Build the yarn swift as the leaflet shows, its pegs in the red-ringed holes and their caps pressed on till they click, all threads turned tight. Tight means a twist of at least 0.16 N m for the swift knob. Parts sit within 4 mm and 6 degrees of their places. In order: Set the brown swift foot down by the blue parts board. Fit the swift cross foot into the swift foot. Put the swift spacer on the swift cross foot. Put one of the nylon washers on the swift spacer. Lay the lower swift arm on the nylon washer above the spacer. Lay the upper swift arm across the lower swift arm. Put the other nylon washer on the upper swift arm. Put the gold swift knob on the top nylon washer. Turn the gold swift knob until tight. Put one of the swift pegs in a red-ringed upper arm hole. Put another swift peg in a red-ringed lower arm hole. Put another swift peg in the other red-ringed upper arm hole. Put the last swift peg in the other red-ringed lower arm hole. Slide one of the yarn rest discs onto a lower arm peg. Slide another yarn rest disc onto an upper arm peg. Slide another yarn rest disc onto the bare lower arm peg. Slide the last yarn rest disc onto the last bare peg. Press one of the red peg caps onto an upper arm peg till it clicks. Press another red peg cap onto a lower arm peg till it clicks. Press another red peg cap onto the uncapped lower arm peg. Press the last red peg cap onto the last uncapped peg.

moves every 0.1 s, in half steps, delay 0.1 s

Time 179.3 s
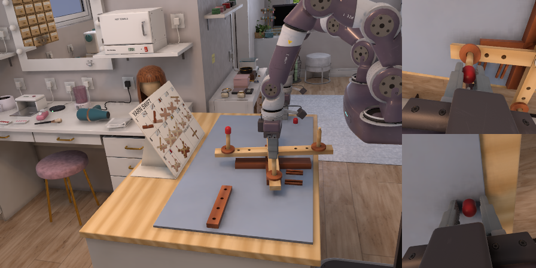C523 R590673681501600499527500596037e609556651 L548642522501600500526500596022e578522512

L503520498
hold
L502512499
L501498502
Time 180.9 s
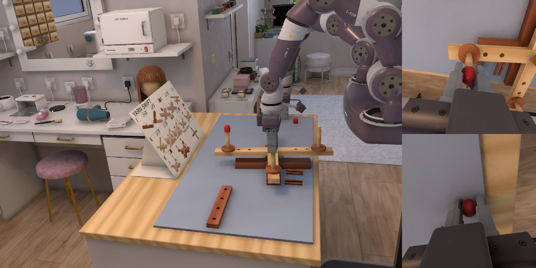C523 R590673681502600500527500596022e609556651 L548637523502600499528501596034e581520512

hold
R502494496 L502496496
R500482493 L502484496
R497468485 L502470496
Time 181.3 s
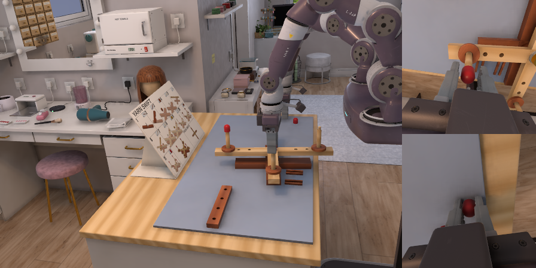C523 R590673680502600500527500596022e609555651 L548636523502600499528500596034e581520512

R488454467 L502454496
R481444444 L500444497
R474440427 L500448497501500502500
R468440417498500501500 L500462497
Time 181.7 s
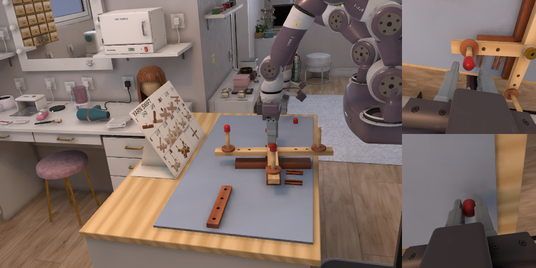C523 R587663672502600501527499596022e607546645 L548626523501600499528500596034e587514510

R467444412 L502480499
R466446411
R465448409
R465448409
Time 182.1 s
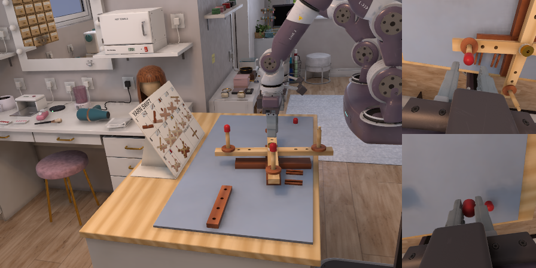C523 R579651654501600501527499596022e604533632 L548623523501600500528500596034e590512509

R465450409
R467450408
R467452408
R466452406
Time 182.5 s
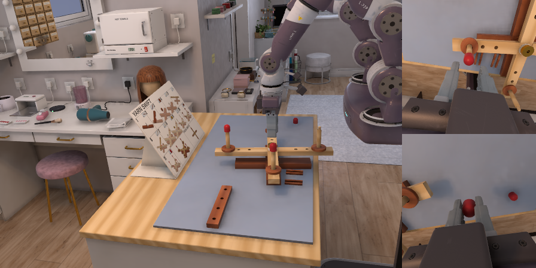C523 R571640634501600501527498596022e603524617 L548623523501600500528500596034e590512509

R464454407
R465454409
R469458414
R470462423
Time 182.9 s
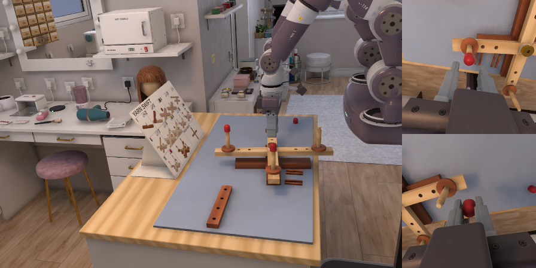C523 R564630615501600501527498596022e603518604 L548623523501600500528500596034e590512509

R479472441
R486480461
R493488480
R498496494
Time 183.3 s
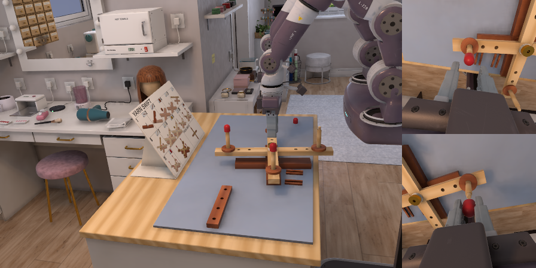C523 R559625603501600501527499596022e604515596 L548623523501600500528500596034e590512509

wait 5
R503498500
hold
hold
R506510501
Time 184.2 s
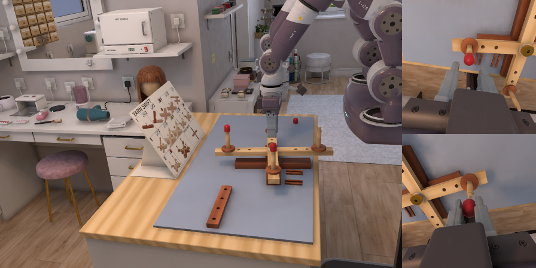C523 R559625603501600500527499596022e604515596 L548623523501600500528500596034e590512509

R508522501
R508530501
R507532500
R504530499
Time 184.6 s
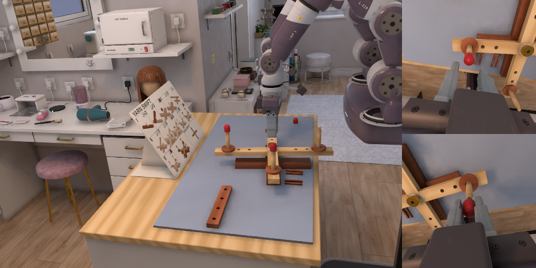C523 R560629603502600500527499596022e602517597 L548623523501600500528500596034e590512509

R503522500
R503516500
R503516500
R504518502
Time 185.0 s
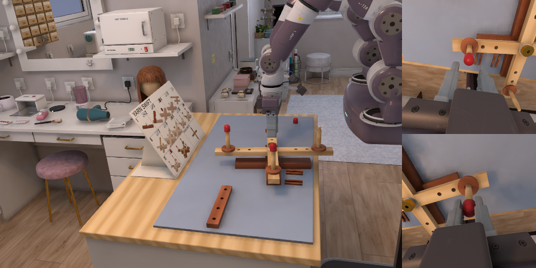C523 R560635604502600500527499596022e599520597 L548623523501600500528500596034e590512509

R504522505
R502524506
R501522504
R501518502
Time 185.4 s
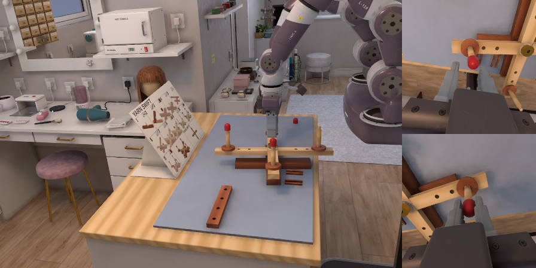C523 R561640604502600500527499596022e596523598 L548623523501600500528500596034e590512509

R503518500
R504518499
R503518498
R504518499
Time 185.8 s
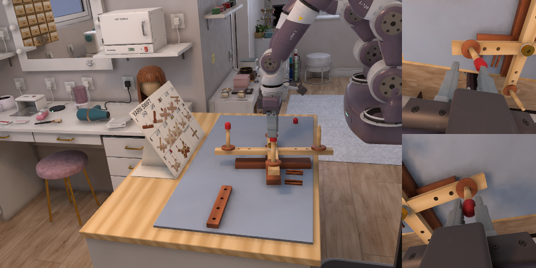C523 R560642605501600500527500596022e595525599 L548623523501600500528500596034e590512509

R504514499
R503500498
R501484494502498499500
R498474494502496499500 L502498499
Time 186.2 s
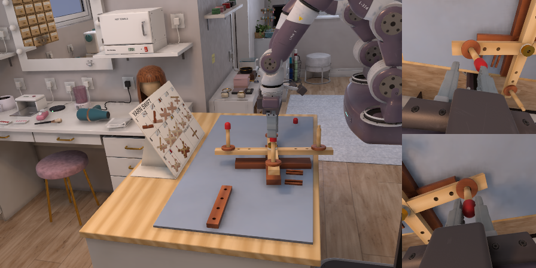C523 R560642605501600500527500596022e595525599 L548623523501600500528500596034e590512509

R498470494500496500500
R500478497
hold
hold
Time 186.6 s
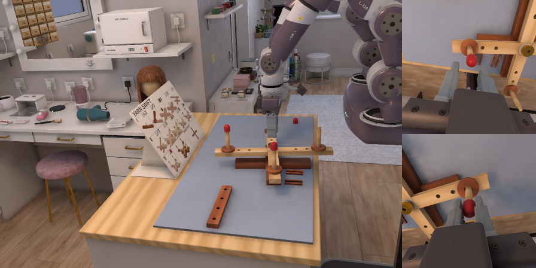C523 R560637604501600500525499597022e598522597 L548623523501600500528500596034e590512509

hold
R500498500
hold
hold
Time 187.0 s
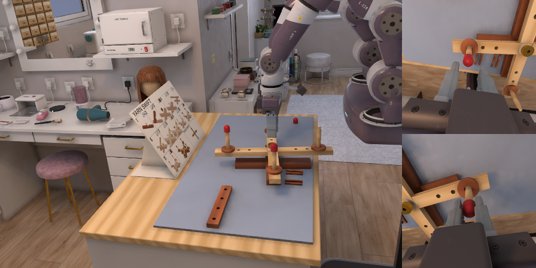C523 R560637604501600500525499597022e598522597 L548623523501600500528500596034e590512509

hold
R503498500500500500512
hold
hold
